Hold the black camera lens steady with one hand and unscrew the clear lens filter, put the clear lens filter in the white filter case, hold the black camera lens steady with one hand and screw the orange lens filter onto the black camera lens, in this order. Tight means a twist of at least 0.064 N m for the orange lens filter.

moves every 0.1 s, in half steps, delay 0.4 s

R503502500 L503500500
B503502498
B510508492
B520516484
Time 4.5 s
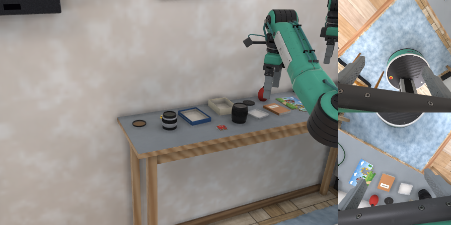C524 R658582559500600499451499413110e702561636 L582590489500600500550500587110e591575405

B529523476
B538529470
B544534464
B549538460
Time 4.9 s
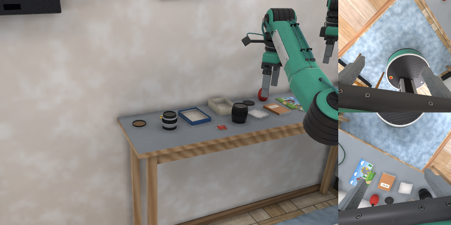C524 R657582560499600499449499414110e701561636 L580589491499600500551500586110e588575406

B551539458
B552539459
B550538460
B545535463
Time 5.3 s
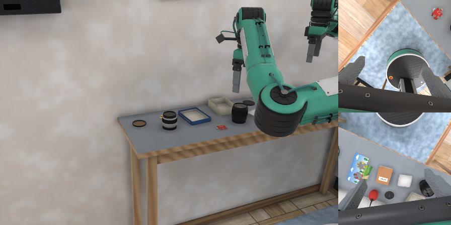C524 R642582564500600499441499419110e695561635 L559590503500600500559500581110e563575416

B539530468
B531524475
B522518482
L506500499 B512510490
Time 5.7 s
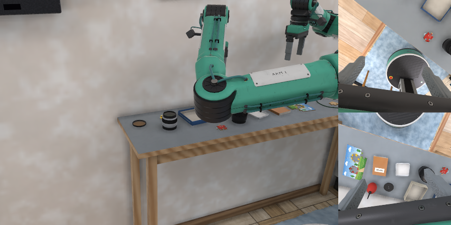C524 R625582571500600499432500427110e687561635 L535590521500600500568500573110e529575434

hold
hold
hold
hold
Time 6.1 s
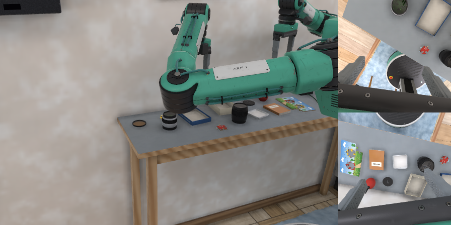C524 R617582576500600499427500431110e682561636 L523590532500600500573500568110e509575448

hold
hold
hold
hold
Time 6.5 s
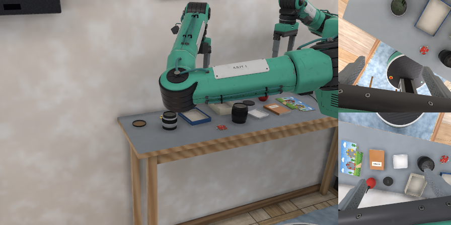C524 R617582576500600500427499432110e681561636 L524590532500600500573500568110e507575448

R500516500490512501500e522498502 L519506511500516500472e496478514
R495532501479522504500e544500505 L533510522500532500500e494466518
R495538504475528506500e547514507 L542510527500538500500e495456520
R496538502475528506500e543528502 L544512528500538500500e496454523
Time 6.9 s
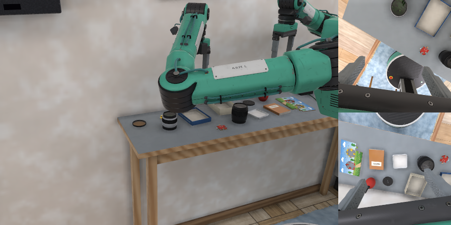C524 R617582576500600500427500432110e681561636 L523590532500600500573500568110e507575449

R495538501476528504500e539536500 L543512526500538500500e496454526
R493536500476528504500e540532499 L542512527502540501500e497452528
R491536499474528505500 L542512527501540498500e499462532
R492536502474528505500 L543512526501538498500e502478539
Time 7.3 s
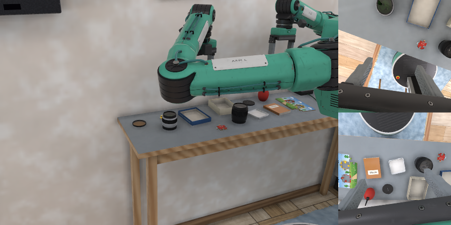C524 R616588577496599486417489445110e688563637 L530592536500600500586500550082e506570451

R492538502476528504500e539544493 L543512526500538500500
R492536502476528504500e540544491 L541512525500538500500
R492536502476528504500 L540512526500540500500
R492534502476528504500 L540512526502540501500
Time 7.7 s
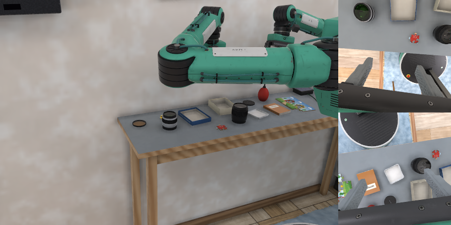C524 R614595577490595471409479463110e698571636 L537594542500600500596500526082e506561457

R492534502475528506500 L543514526502538501500
R490534501475528506500 L543514526501538498500
R490536501476528504500 L543512526501540498500
R487536502476528504500 L540512526500540500500
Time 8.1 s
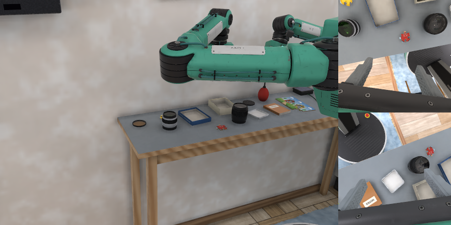C524 R612602578480588457405472487110e707580634 L546596547500600500600500498082e507561465

R487534499475526506500 L540512526500538500500
R487534499475526506500 L540514526500538500500
R487534499476528504500 L541514525500538500500
R484532500476528504500 L541516525500540500500
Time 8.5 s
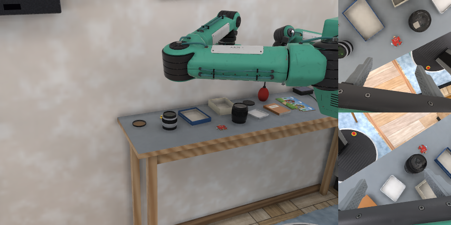C524 R609610579465577447406469516110e716586632 L556599554500600500594500465082e508563475

R484532500476528504500 L539518524501540498500
R483532497475528503500 L538522523503538499500
R481532496475528503500 L534526521502538501500e514500534
R480532495476528504500 L533530520500538500500
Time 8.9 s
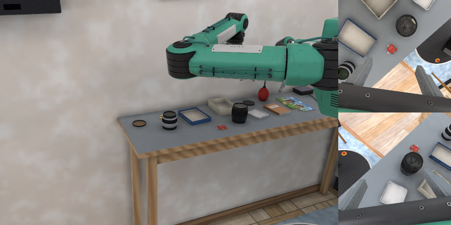C524 R606617579451565442413471540110e723591628 L564602560500600500580500440082e511565484

R480532495476528504500 L529534517500538500500
R480532495475528506500 L526540515500540500500
R481530493475528506500 L521544512502540501500
R479530492476528504500 L516546508503538499500
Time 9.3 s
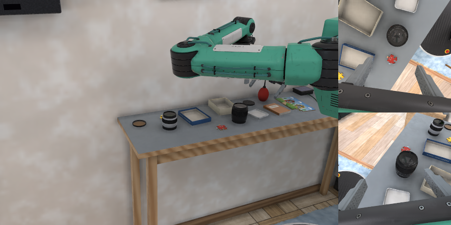C524 R602624579438553442424478561110e728596624 L572607565500600500560500420082e515567492

R477530491476528504500 L511548504501538498500
R477528491477526503500 L506550501500538500500
R477530491485520502500 L503548499500528500500
R480528490492510502500 L501542498500518500500
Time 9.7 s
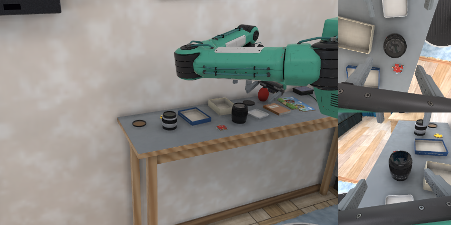C524 R597630578425540448439489579110e731603620 L577615569500600500534500406082e518570498

R488518493497504501500 L499526497
hold
L499500497502500501500
hold
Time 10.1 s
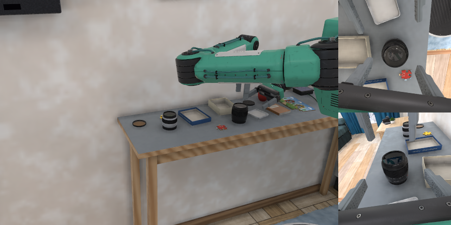C524 R593636577416531456453500588110e731609617 L579625570500600500511500401082e519575499

R501502498
hold
L500502496
hold
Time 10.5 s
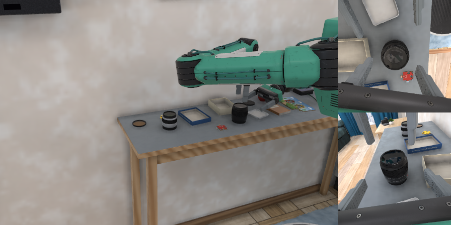C524 R592638576416531456454500589110e730610616 L579627570500600500508500400082e519577499

hold
L499502497
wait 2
R486508489500500500482e480498509 L499508497
R469514482 L499516497
R454518475 L498524496
R449522472 L498526496
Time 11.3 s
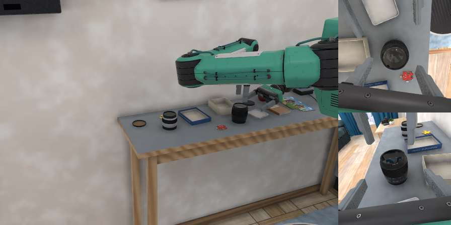C524 R592638576416531456454500589110e730610616 L579627570500600500508500400082e519577498

R449520472 L498524496
R453520474 L499522497
R461516479 L502518497
R473512484 L502516497
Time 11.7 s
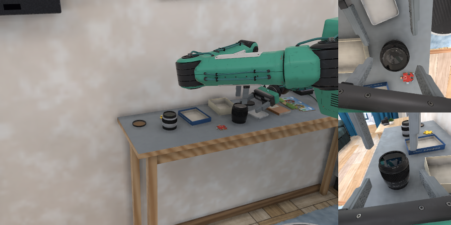C524 R586640573416531456454500589092e723613617 L578630569500600500508500400082e519578498

R486508492
hold
hold
hold
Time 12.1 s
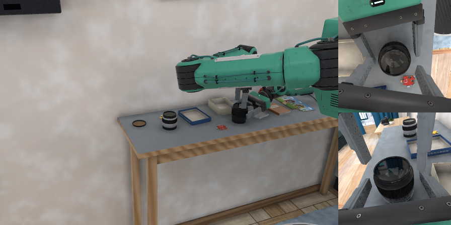C524 R576644568416531456454500589092e712619616 L578634569500600500508500400082e519581497

hold
hold
R500502496
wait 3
R501502498502500501470
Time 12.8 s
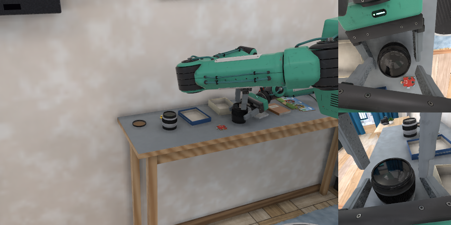C524 R574644567416531456454500589092e711620615 L578635569500600500508500400082e519581497

hold
hold
hold
hold
R500500500500500500500
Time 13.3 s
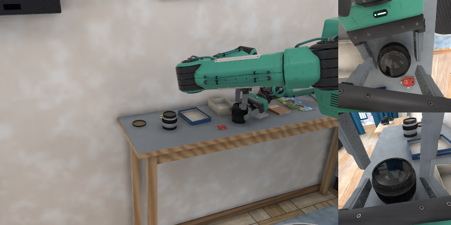C524 R574644567416531456454500589089e711621615 L578635569500600500508500400082e519581497

R500502500500500500504
R501506498
hold
hold
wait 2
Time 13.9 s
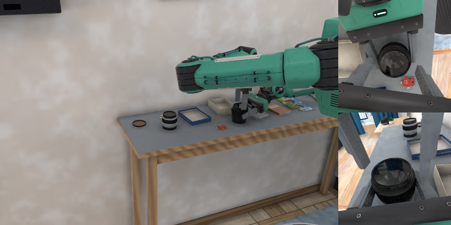C524 R574645567416531456454500589069e711620615 L578635569500600500508500400082e519581497

L501506498500500500486
L501510498
hold
hold
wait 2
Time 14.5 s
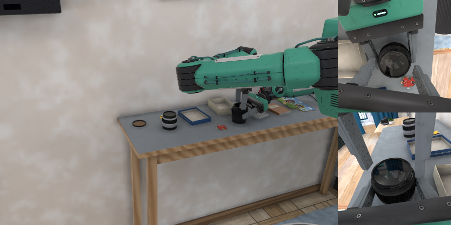C524 R574645567415531456454500589069e711620615 L578636569500600500508500400068e520582497

hold
L501502498501500498483
hold
L501502498500500500500
hold
L499502497500476500500
L499502497500434500500e500500500
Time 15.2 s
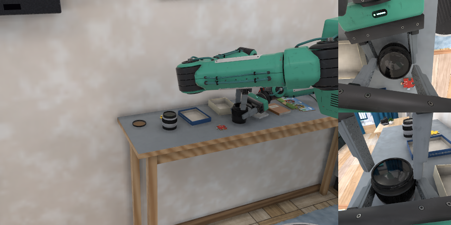C524 R574645567415531456454500589069e711621615 L578637569500600500508500400068e520582497

L499502497500402500500
L501502498499392502500
L501502498499390502500
L500502500500390500500
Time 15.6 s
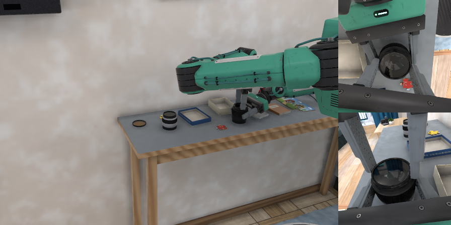C524 R574645567416531456454500589069e711620615 L578637569501600500515500401059e520583497

L498502499500390500500
L498502499500390500500e504514498
L498502499500390500500
L498502499502392501500
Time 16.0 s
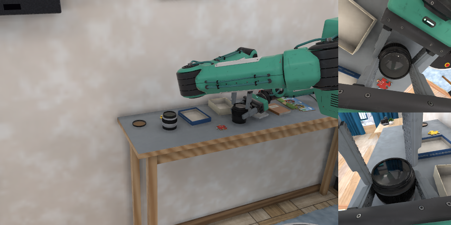C524 R574645567415531456454500589069e711621615 L578637569500600500579500438059e521586497

R501506498 L498502499501392503500
L498502499499390502500
L497502498499390502500
L497502498499390502500e503506502
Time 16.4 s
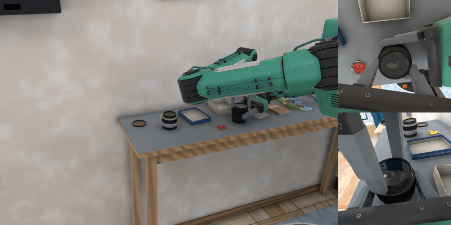C524 R574645567415531456454500589069e711621615 L579637569500600500599500514059e522591496

L497502498499390502500e495486504
L498502496499392502500
L498502496499392502500
L498502496499390502500e512520503
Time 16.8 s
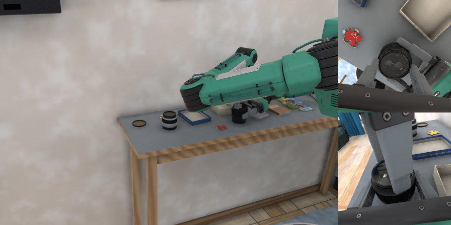C524 R574645567415531456454500589069e710621615 L579636569500600500558500581059e524598495

L498502496499414502500
L498502496497458501500
hold
hold
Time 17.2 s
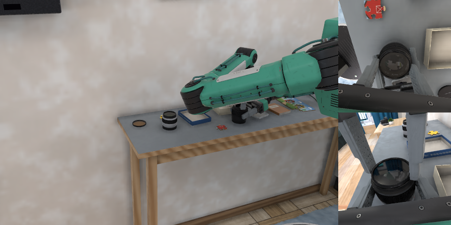C524 R574645567415531456454500589069e710621615 L579636569500600501482500598059e525600495

L499502497500500500500
hold
hold
hold
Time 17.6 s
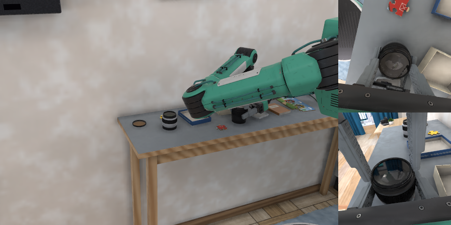C524 R574645567415531456454500589069e710621615 L579636569500600501446500584059e526602495

L501502498500500500500
hold
hold
hold
L501502498500500500515
L501502498500500500508
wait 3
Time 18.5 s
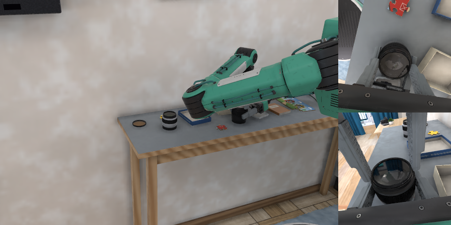C524 R574645567415531456454500589069e710621615 L579636569500600501445499584059e526602495

L499500497499530502500
L498502496499576502500
L498502496500604500500
L499502497498610499500
L501500498500612500500e486460508
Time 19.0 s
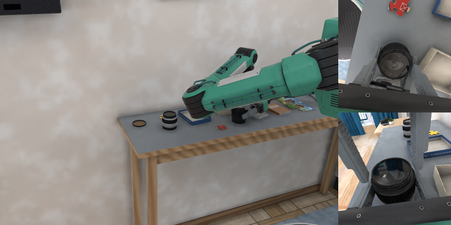C524 R574645567415531456454500589069e710621615 L579636569500600501445500584067e527602495

L501500498500612500500
L500500500501612498500
L500502500499612497500
L499502497500612500500e490466506
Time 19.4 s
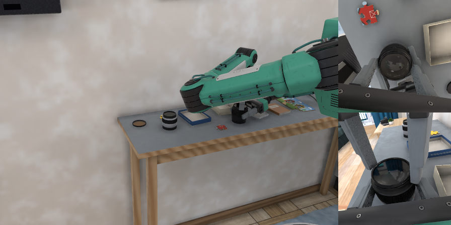C524 R574645567415531456454500589069e710621615 L578637569499600500518500598067e524598495

L499500497500612500500
L501500498500612500500
L500500500500610500500
L501502498500612500500
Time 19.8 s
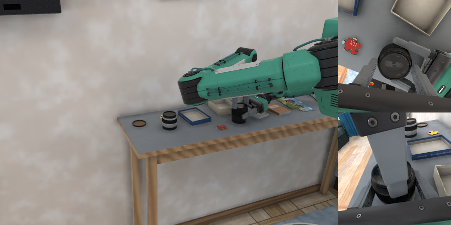C524 R574645567415531456454500589069e710621615 L578637569500600500585500553067e522591496

L501502498500612500500e494468506
L501502498501612498500
L501500498501610498500
L501500498500610500500
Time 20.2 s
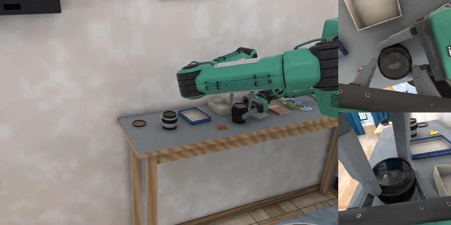C524 R574645567415531456454500589069e710621615 L578637569500600500599500484067e520586497

L501500498500612500500
L501502498500612500500e495472504
L499502497500612500500
L501500498500612500500
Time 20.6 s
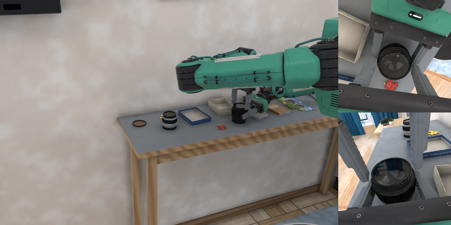C524 R574645567415531456454500589069e710621615 L578637569501600500547500412067e519581497

L500500500501612498500
L501502498501582498500
L499502497500538500500
hold
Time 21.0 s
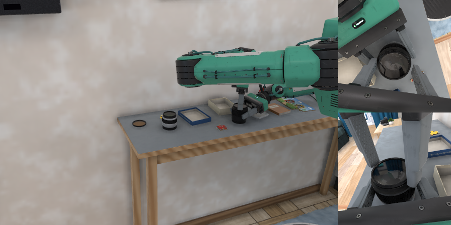C524 R574645567415531456454500589069e710621615 L578637569500600499466499406067e519577498

hold
L501502498500500500484
hold
hold
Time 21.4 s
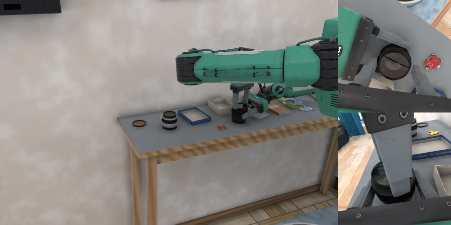C524 R574645567415531456454500589069e710621615 L578637569500600499426500432067e519575498

hold
hold
L499502497502470501500
L499502497502426501500e499502497
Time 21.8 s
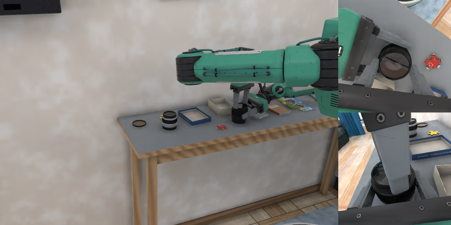C524 R574645567415530456454500589069e710621615 L578637569500600499426500432059e519575499

L499502497500398500500
L499502497500390500500
L499502497500388500500e501510498
L499502497500388500500
L499502497500388500500
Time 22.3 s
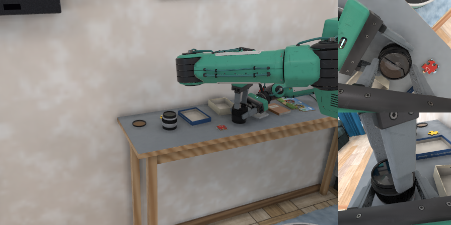C524 R574644567415531456454500589069e710621615 L578637569500600500446500416059e519576498

L499502497499390502500
L499502497499390502500
L499502497500388500500e504512500
L499502497500388500500
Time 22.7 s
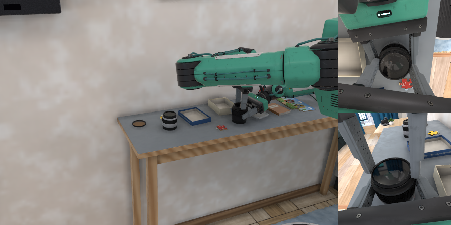C524 R574645567415530456454500589069e710621615 L578636569501600500514500401059e519579497

L499502497500388500500
L499502497499388502500
L499502497499388502500
L499502497499388502500e504516498
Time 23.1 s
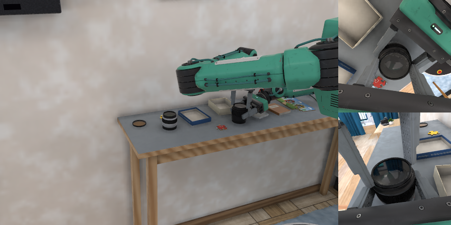C524 R574645567415530456454500589069e710621615 L578636569500600500587500451059e520584497

L499502497499388502500
L499502497499388502500
L499502497499390502500
L499502497499388502500e509520501
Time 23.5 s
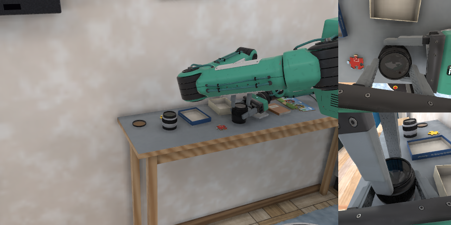C524 R574645567415530456454500589069e710621615 L578636569500600500595500532059e521589496

L499502497499388502500
L499502497497388501500
L499502497497390501500e512524503
L499504497497418501500
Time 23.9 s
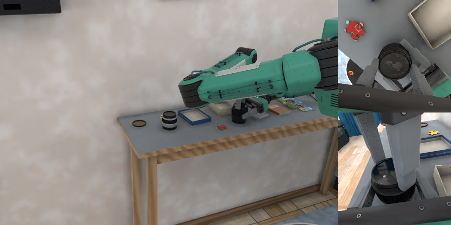C524 R574645567415530456454500589069e710621615 L578636569500600501541499591059e523595495

L499504497497460501500
hold
hold
L501502498500500500500
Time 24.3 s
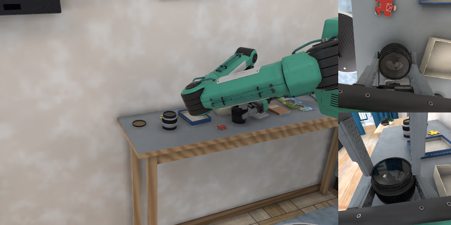C524 R574645567415530456454500589069e710621615 L578636569500600501461499592059e526601495

hold
hold
hold
hold
L501502498500500500514
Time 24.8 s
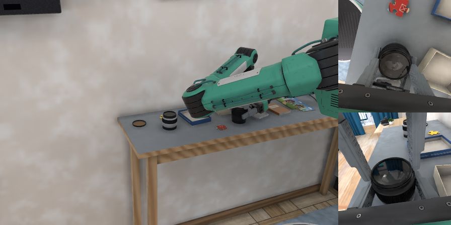C524 R574645567415530456454500589069e710621615 L578636569499600500445499584059e526602495

L501502498500500500508
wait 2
L499500497498522499500
L499502497498566499500
L499502497500598500500
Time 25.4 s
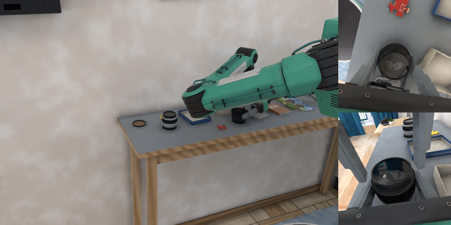C524 R574645567415530456454500589069e710621615 L578636569499600500445499584067e526602495

L501502498501610498500
L501502498501612498500e485462505
L500502500500612500500
L500500500500610500500
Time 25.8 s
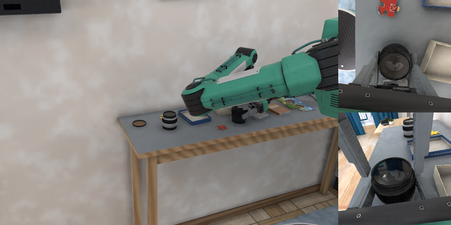C524 R574645567415530456454500589069e710621615 L578637569500600500474500597067e526600495

L501500498500612500500
L499500497500612500500
L499500497500612500500e489466503
L501502498499610497500
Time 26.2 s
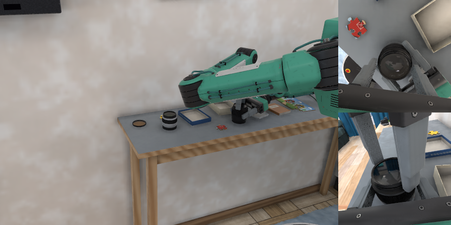C524 R574645567415530456454500589069e710621615 L578637569499600500544500590067e523594496

L500502500500610500500
L500502500500612500500
L501500498500612500500e494468506
L501500498500612500500
